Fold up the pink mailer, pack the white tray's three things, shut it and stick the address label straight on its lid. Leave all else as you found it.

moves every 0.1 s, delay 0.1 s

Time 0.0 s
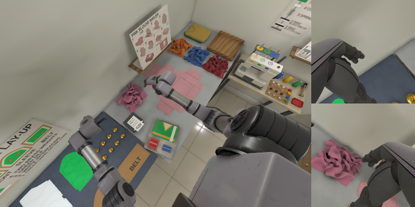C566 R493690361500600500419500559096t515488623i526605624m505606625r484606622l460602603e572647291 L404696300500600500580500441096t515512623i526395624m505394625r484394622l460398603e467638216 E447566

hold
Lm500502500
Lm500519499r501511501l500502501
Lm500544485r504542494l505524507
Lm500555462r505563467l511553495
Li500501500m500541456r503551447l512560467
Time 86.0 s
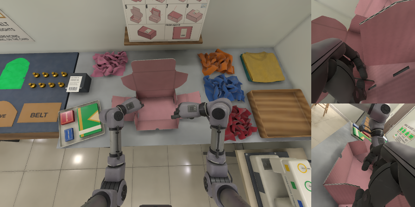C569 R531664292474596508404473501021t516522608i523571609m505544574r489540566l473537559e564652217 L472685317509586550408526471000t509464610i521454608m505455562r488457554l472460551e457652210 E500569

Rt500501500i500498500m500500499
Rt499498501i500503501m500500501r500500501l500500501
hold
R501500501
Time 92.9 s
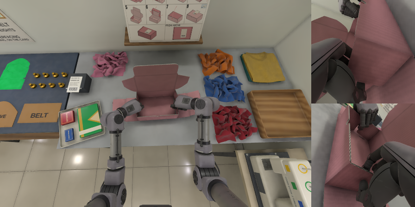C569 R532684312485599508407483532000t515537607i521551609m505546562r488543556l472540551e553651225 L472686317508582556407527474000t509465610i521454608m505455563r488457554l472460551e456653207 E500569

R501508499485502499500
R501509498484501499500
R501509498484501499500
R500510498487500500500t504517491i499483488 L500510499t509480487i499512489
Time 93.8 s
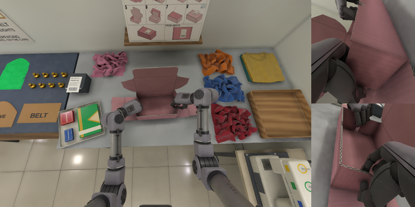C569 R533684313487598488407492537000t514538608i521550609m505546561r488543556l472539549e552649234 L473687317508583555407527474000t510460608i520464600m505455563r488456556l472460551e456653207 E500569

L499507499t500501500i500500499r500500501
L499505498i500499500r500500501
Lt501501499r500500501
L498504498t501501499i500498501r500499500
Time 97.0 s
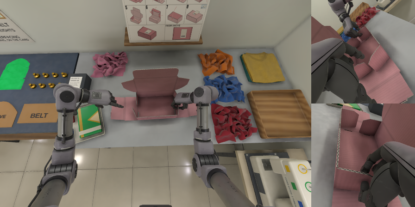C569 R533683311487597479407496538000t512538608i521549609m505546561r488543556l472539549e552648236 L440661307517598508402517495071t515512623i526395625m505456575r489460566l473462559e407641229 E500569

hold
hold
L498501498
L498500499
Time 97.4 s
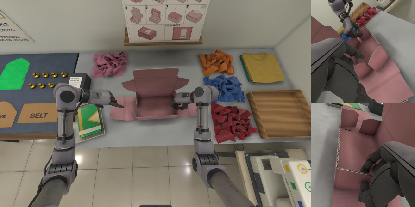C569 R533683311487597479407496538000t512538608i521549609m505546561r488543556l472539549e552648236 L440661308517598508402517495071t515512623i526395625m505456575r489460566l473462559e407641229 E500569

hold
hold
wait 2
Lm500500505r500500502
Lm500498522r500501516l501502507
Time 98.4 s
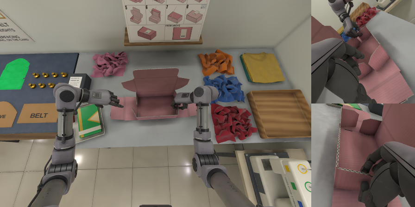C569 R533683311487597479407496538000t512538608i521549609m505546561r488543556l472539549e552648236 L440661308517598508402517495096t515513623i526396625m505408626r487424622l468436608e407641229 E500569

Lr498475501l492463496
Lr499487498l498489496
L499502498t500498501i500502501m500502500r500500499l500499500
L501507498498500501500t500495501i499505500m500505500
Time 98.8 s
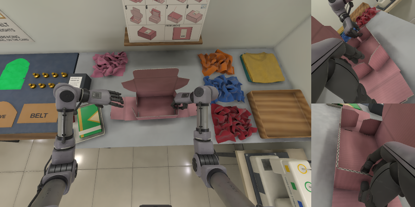C569 R533683311487597479407496538000t512538608i521549609m505546561r488543556l472539549e552648236 L440661308517598508402517495096t515512623i526396625m505395625r484397622l461400604e407641229 E500569

L503512498497500501500m500505500r500504500l501503502
L503513498497500501500t500495501i500502500m500501500r500503500
L503514497496500502500t500490502i500503501m500502500r500502500
L503514498496500502500t500499500i500501500m500502500r500501500l500499500
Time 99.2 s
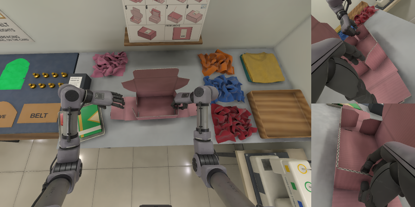C569 R533683311487597479407496538000t512538608i521549609m505546561r488543556l472539549e552648236 L441666307515599503401515494090t515505624i525401626m505399625r485401622l461403606e412643230 E500569

L504514498497500501500t500498500i500503500m500505500r500502500l500501501
L504518498i500503499m500505500r500504500l501503501
L504522498i500504500m500505500r500504500l501504502
L504524498500500501500t500499499i500503500m500504500r500504500l500501501
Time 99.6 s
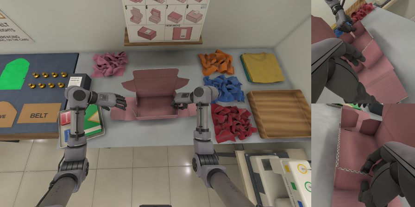C569 R533683311487597479407496538000t512538608i521549609m505546561r488543556l472539549e552648236 L443674307514599500401514494082t515503625i525406625m505405625r485405622l462406607e418645230 E500569

L505522498t500496499i500504500m500505500r500504500l500502501
L508513498t500492500i499506500m500507500r501507500l501505502
L512505498t501500500i499509500m500509500r501509500l502507502
L513501499t500503500i499510500m500510500r501511500l502509501
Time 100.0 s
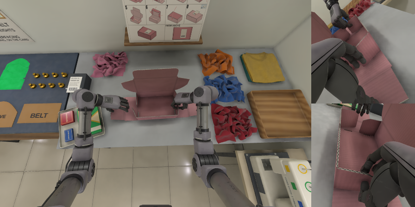C569 R533683311487597479407496538000t512538608i521549609m505546561r488543556l472539549e552648236 L447680307514599501401514494070t515498624i524413625m505412625r486412622l463411609e424647230 E500569

L513501499t500495500i500501500m500501500r500505500
L513500499t500481500i500504500m500500499r500502500
L514500499t500497500m500502500r500501500
L514500499t500500499i500505500m500505500r500503500l501503500
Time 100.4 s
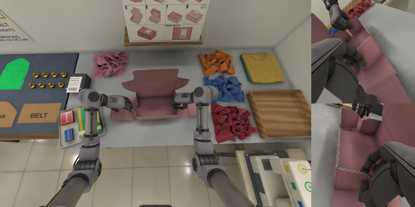C569 R533683311487597479407496538000t512538608i521549609m505546561r488543556l472539549e552648236 L454680308514599501401514494056t515489625i524419625m505416625r486418622l464417609e430648231 E500569

L514501499t500501500
L513501499t500495500i500501500
L513500499t500494500
L513500499t500495500
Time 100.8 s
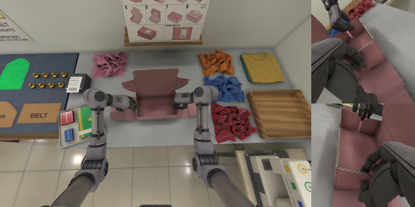C569 R533683311487597479407496538000t512538608i521549609m505546561r488543556l472539549e552648236 L460680308514599501401514494053t515489624i523421625m505420625r486421622l465420609e437649231 E500569

L510499499t500491500i500506500m500503500r500503500l501503500
L499493500500500498500t501482498i499511499m500506500
L486485501500500496500t501482497i499512498m500507499r501507500l502507500
L480477501500500496500t502475493i499516496m500511498
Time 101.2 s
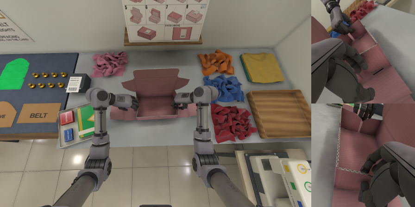C569 R533683311487597479407496538000t512538608i521549609m505546561r488543556l472539549e552648236 L460676309516599501402516494029t516473623i523431624m505426625r487424622l466424609e436649232 E500569

L480474499500500497500t502479493i499514497m500511498
L480475498500500498500t499511503i500494502m500500501
L476478498500500498500t498518506i501490503m500497502r500502500l500502500
L469486498
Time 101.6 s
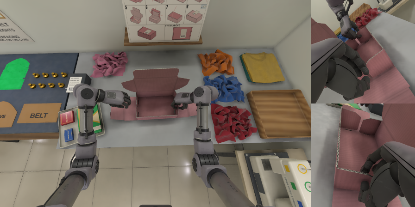C569 R533683311487597479407496538000t512538608i521549609m505546561r488543556l472539549e552648236 L452666309520598502402520494023t516470623i522433625m505431625r487429622l467428609e423646233 E500569

L461493498499500499500
L457499498
L455501498
L454502497
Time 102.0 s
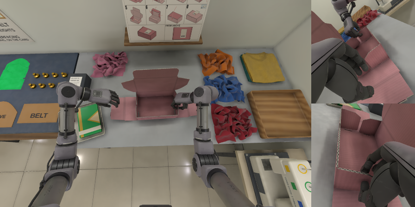C569 R533683311487597479407496538000t512538608i521549609m505546561r488543556l472539549e552648236 L435664309521598501402521494031t515476625i523430625m505430625r487430622l467429609e405639232 E500569

L457502497
L473502498
hold
hold
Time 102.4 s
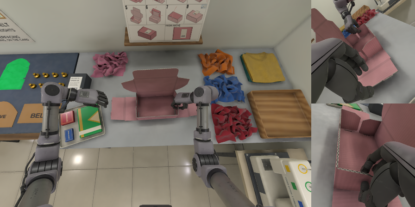C569 R533683311487597479407496538000t512538608i521549609m505546561r488543556l472539549e552648236 L423664309521598501402521494031t515476625i523430625m505430625r487430622l467429609e396634231 E500569

hold
L497512497t500497500i500501500m500502500r500503500l500502500
L495523497500499499500t500495500i500504500m500505500r500505500l501505500
L494528496m500505500
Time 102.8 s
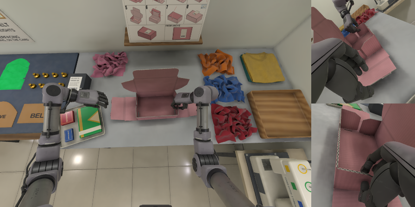C569 R533683311487597479407496538000t512538608i521549609m505546561r488543556l472539549e552648236 L423669309521598501403521494027t515474625i522432625m505432625r487432622l467431609e397635230 E500569

L494528497500500499500i500504500
L497529497t500494499i500501500
L499528498500500499500t500499500
L499528498i500500501
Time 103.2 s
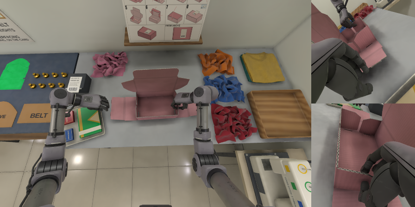C569 R533683311487597479407496538000t512538608i521549609m505546561r488543556l472539549e552648236 L422681308523597501403523494019t515469624i522435625m505435625r488435622l468434609e401637230 E500569

L500526498500500499500t500503500i500499500m500499500r500499500l500499500
L503517498500500499500
L507504499500500499500t500502500
L509492499501500499500t500503500i500497500m500492501r500497500l499497500
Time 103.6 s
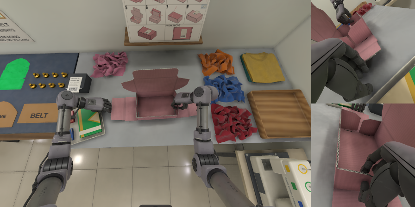C569 R533683311487597479407496538000t512538608i521549609m505546561r488543556l472539549e553648236 L423688308525597501403525494019t515472624i522434625m505440623r488434622l468433609e404639232 E500569

L511484499t500502500i500499500m500490502r500498500l500498500
L514479499500500499500t500504500i500497500m500485503r500496500l499496500
L518477499499500498500t500501500i500499500r500499500l500499500
L521477500500500497500t500504500i500496500m500482503r500496500l499497500
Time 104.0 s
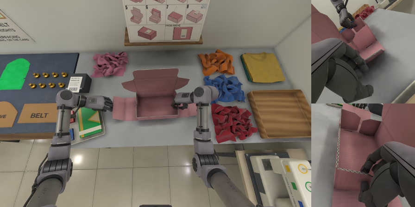C569 R533683311487597479407496538000t512538608i521549609m505546561r488543556l472539549e553648236 L428680309527596502404527494027t515475624i522431625m505434624r487431622l467430609e403639230 E500569

L523478500500500496500t500501500i500499500r500499500l500499500
L525478500500500495500t500504500i500496500m500486501r500496500l499496500
L528479500500500495500t500502500i500498500m500492501r500498500l500498500
L531482500500500495500t500506500i500495500m500493500r500495500l499495500
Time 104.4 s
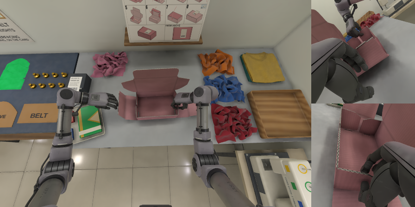C569 R533683311487597479407496538000t512538608i521549609m505546561r488543556l472539549e552648236 L439670309533594502406533494040t515478624i523428625m505418626r487427622l466427609e406640230 E500569

L533484500500500495500t500504500i500497500m500497500r500497500l499497500
L534488500t500506500i501494500m500496499r500495500l499495500
L536492501t500506500i501495500m500496499r500495500l499495500
L536497501500500502500
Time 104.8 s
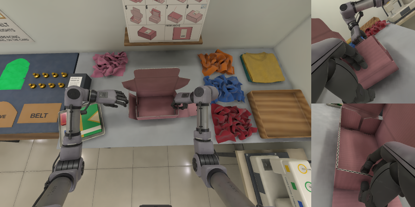C569 R533683311487597479407496538000t512538608i521549609m505546561r488543556l472539549e553648236 L454665310537593502407537494051t515484624i523422625m505415625r486422622l465421609e416644232 E500569

R498509494495499500500 L535501500500500504500t500501500i500499500m500499500r500499500l500499500
L533505500499500506500m500502500
L529509500499500508500m500503500
L524513500499500507500m500503500
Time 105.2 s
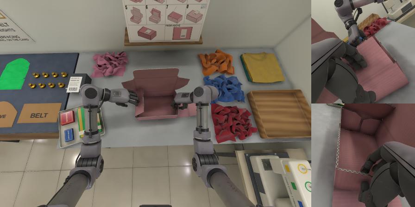C569 R533683311488597479407496537000t512538608i521549609m505546561r488543556l472539549e552648236 L468667311529596502405529493051t515486624i523422625m505418625r486421622l465420609e436648234 E500569

L520516499500501505500m500499501
L514518499500501507500m500499501
L510518499499500510500t500499500i500500501m500501500r500502500l500502500
L506517498499500510500t500498500m500505500
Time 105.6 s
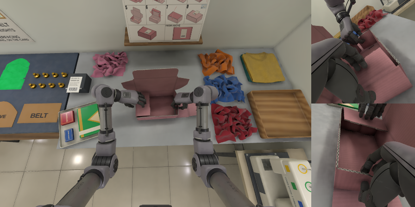C569 R532683311488597479407497537000t512538608i521549609m505546561r488543556l472539549e552648236 L474673312520598501402520494050t515485624i523422625m505418625r486421622l465421609e449648235 E500569

L502516498499500509500t501494500i500503500m500501500r500504500l501504500
L499516498500500507500t501484498i499508499m500503500
L498515498500500506500t501492499i500504499m500501500r500503500l501503500
L497514497500500506500i500504500m500503500r500504500l501504500
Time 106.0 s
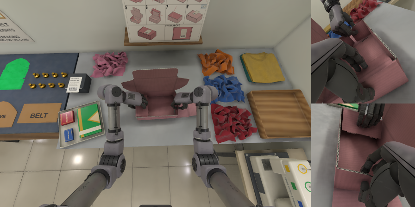C569 R532683311488597479407496537000t512538608i521549609m505546561r488543556l472539549e552648236 L474679312510600500401510493038t515477624i523427625m505421625r487425622l466425609e455647235 E500569

L498511498500500505500t500496500i500504500m500503500r500505500l501505500
L497507498
Lt500496500i500504500m500502500r500503500
Lt500495499i500505499m500503499r500503500l500502500
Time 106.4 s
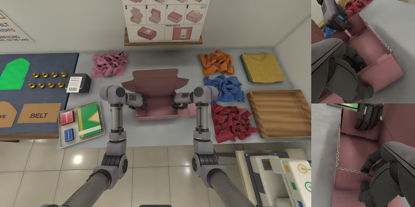C569 R532683311488597479407496537000t512538608i521549609m505546561r488543556l472539549e552648236 L474682312505600500400505493033t515475624i523429625m505424625r487429622l467429609e456647235 E500569

Lt500493498i500506499m500503499r500503500l501503500
Lt500492498i500506499m500503499r500503499
Lt500491498i500506499m500502500r500503499
L498504500501498500500t501491498i500507499m500502500r500503499
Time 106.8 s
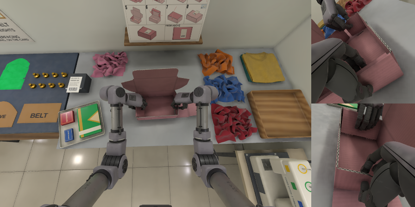C569 R533683311488597479407496537000t512538608i521549609m505546561r488543556l472539549e552648236 L473682312505600500400505493029t515473623i522431625m505428624r487432622l468432609e456647235 E500569

L495507503503496500500t501493499i500505499r500501500
L493509505504495500500t500497500i500503500r500501500l500501500
L493510505504495500500t499500500i500501500l500502500
L493511505504494501500t499502501m500500501
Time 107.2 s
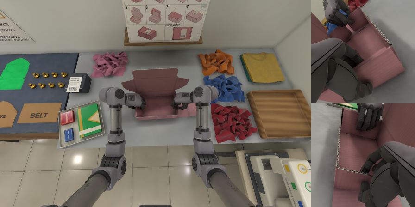C569 R532683311488597479407496537000t512538608i521549610m505546561r488543556l472539549e552648236 L472685314506600505401506488024t515470623i522432625m505429624r487431622l468433609e455648233 E500569

L491511504504494501500t499503501i500501500m500499501r500501500l500499500
L491509502t501496499i500505499m500501500l500501500
Lt502485496i499510498m500504499r500503499l500501500
L494505499499498501500t502481494i499512497m500506498l500501500
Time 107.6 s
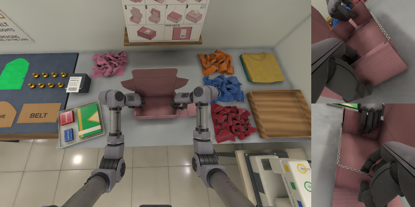C569 R532683311488597478407496537000t513538608i521550610m505546561r488543556l472539550e552648236 L471687316506599510402507484024t515470623i522431625m505429625r487429622l467431609e454649232 E500569

L494505499t502482494i499514496m500506498l500502500
Lt502481494m500507499
Li499514497m500506499
L495505499t502480493
Lt503479492i499515496m500507498r500504499
hold
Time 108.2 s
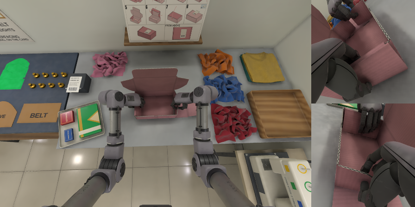C569 R532683311488597478407496538000t513538608i521550609m505546561r488543556l472539549e552648236 L471687316506599510402507483022t515468623i522433625m505430625r487429621l467430609e454649231 E500569

L496505499t503477491i499516495l500503500
L496505499502499502500
L496505497509499502500
L497505496515499502500
L497505495518499502500
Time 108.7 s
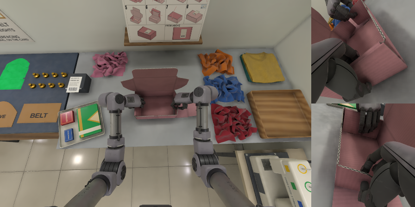C569 R532683311488597479407496538000t513538608i521550609m505546561r488543556l472539549e552648236 L471687316505598522402508484021t515468623i522433625m505430625r487430621l467431610e455650226 E500569

L497504495519499502500
L498505495519499503500t504476490i499517495l500503499
L498505496519499503500
L498505496519499502500
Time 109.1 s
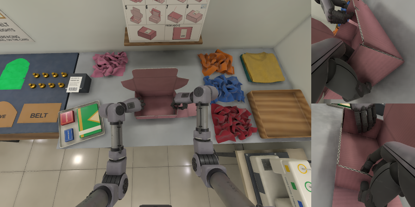C569 R532683311488597478407496538000t513538608i521549609m505546561r488543556l472539549e552648236 L471687315502588547402510485021t514468623i522432625m505431625r487431621l468434609e458652213 E500569

L498504496516500502500
L498504497509500502500
hold
L498503499
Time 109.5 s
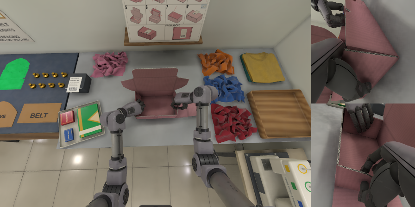C569 R532683311488597478407496538000t513538608i521549609m505546561r488543556l472539549e552648236 L471687315501580560401511487020t514467623i522432625m505431625r487432621l468435609e459652207 E500569

hold
Lt503485495i499511497m500504498r500501500
L498503499499500500500t500497500i500502500m500501500r500501500
L498502499498500500500t500501500i500499500m500499500r500499500
Ll500499500
L498502499498499501500t500501500m500499500r500498500l500498500
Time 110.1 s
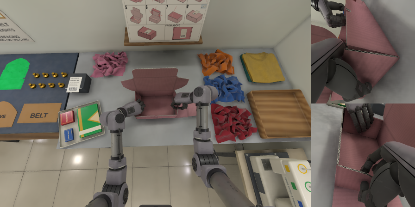C569 R532683311488597478407496538000t513538608i521549609m505546561r488543556l472539549e552648236 L471687315502581559402512487024t514469623i523430625m505430625r487431621l468435609e458652207 E500569

L498501499497500500500i500501500
L498501499498500500500t502495499i500504499m500502499r500501501l500500501
Lt503483495i499510498m500505499r500504501
L498502499501499501500t504474490i499516496m500508498
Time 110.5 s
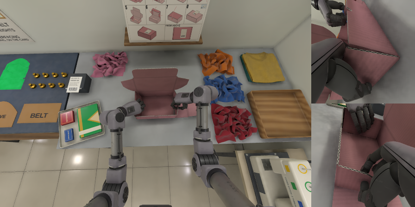C569 R532683311488597478407496538000t513538608i521549609m505546561r488543556l472539549e552648236 L471687315502582557402511486022t515468623i523430625m505430625r487431622l468433609e458652208 E500569

Lt503474490i499516496m500508498r500504499
L498502498502500501500m500509498r500506498l500501500
L498502498502500501500i499516496
Lm500509497
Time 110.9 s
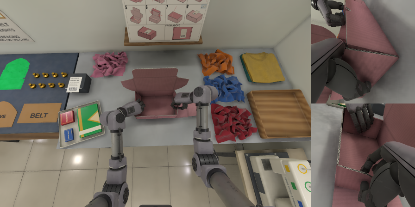C569 R532683311488597478407496538000t513538608i521550609m505546561r488543556l472539549e552648236 L471687315501581559401511487020t514466623i522431625m505431625r487432622l468434610e459652207 E500569

L499502498501500500500r500505499
L499502498502500500500
hold
hold
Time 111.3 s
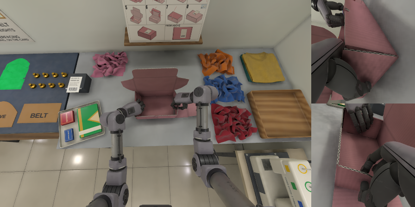C569 R532683311488597478407496538000t513538608i521549609m505546561r488543556l472539549e552648236 L471687315501580560401511487020t514466623i522431625m505431625r487432622l468434610e459652206 E500569

L498501499498499501500t502484495i499510498m500505499r500503499
L498500499496499501500t500497499i500502500m500501500r500501500
L497499499496500500500t500501500i500499500m500499500r500499500l500499500
L497499500496500500500
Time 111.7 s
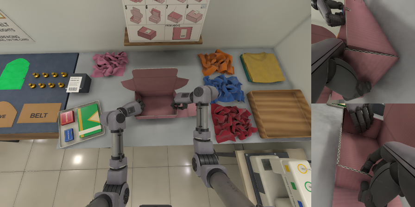C569 R532683311488597478407496538000t513538608i521550609m505546561r488543556l472539549e552648236 L471687315501582557402510486023t514468623i523429626m505430625r487431622l468434610e459652208 E500569

L497498500496500500500t500501500m500499500r500499500l500498500
L498498500495499500500i500501500
L497498499496499500500
L497498500495500500500t500501500i500500499m500500499r500499500l500499500
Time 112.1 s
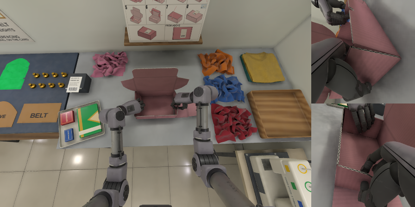C569 R532683311487597478407496538000t513538608i521550609m505546561r488543556l472539549e552648236 L470686315501585552402510485025t514468623i523428626m505428626r487429622l468432610e459652211 E500569

L497500501489500500500t500502500i500499499m500499499r500498499l500498500
L497501502483500499500m500499499
L498502502481500498500l500498500
L498503502480500498500
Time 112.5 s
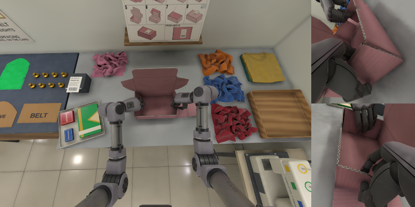C569 R532683311488597478407496538000t513538608i521550609m505546561r488543556l472539549e552648236 L470686315502594534402508484028t514470623i523427625m505426625r487427621l467430610e456651220 E500569

L498503502480500498500
L498503502481500499500
L497503501487499499500m500501500l500502500
L497503499i500501500r500502501
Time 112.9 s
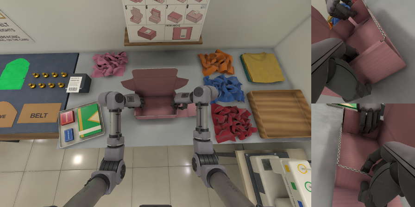C569 R532683311488597478407497538000t513538608i521550610m505546561r488543556l472539549e552648236 L470687316505599510402506483029t514470623i523427625m505426625r487426621l467428610e454649231 E500569

Li500502500r500503501l501503500
Lt501500501i500501501m500499501r500500501l500500499
Lt501499501i500503501r500500499l500500499
L497503498i500504501l500499500
Lt500497500i500500499l500501501
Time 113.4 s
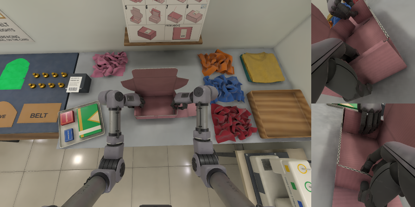C569 R532683311488597478407496538000t513538608i521550610m505546561r488543556l472539549e552648236 L470687316505599510402507482028t515470624i523428626m505425626r487425622l466426609e453649231 E500569

L498502498t500497500i500499499
Lt500497500r500500501l500501500
Lt500497500l500499500
Lt500501500m500501500
Lt501491497i500505500m500504499r500503499l500501500
Lt502480492i499512498m500508498r500505499l500501500
Lt504472487i499516496m500510497r500505499
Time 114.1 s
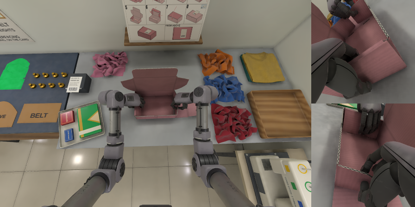C569 R532683311488597478407496538000t513538608i521550609m505546561r488543556l472539549e552648236 L470687316505599509402506482024t515466624i523428625m505425625r487424622l466425609e453649231 E500569

Ll500502500
Lt504474488r500505499l500502500
Lt504475489l500502500
Lr500505499l500503500
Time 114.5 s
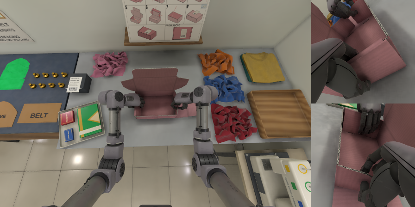C569 R532683311488597478407496538000t513538608i521549609m505546561r488543556l472539549e552648236 L470688316505599509402506482019t515463623i523430624m505427625r487426622l466426609e453649231 E500569

Ll500503500
hold
L501501499
hold
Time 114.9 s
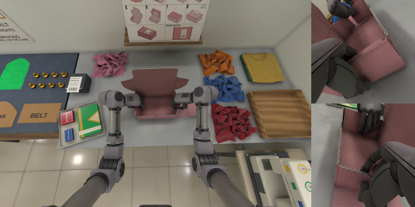C569 R532683311488597478407496538000t513538608i521549609m505546561r488543556l472539549e552648236 L470688316505599509402506482018t515463623i522431624m505429624r487427621l466427609e453649231 E500569

L501501498500500500500
L501501497504500500500
L502501496511500501500
L502500496517500501500i499510498m500505499l499502500
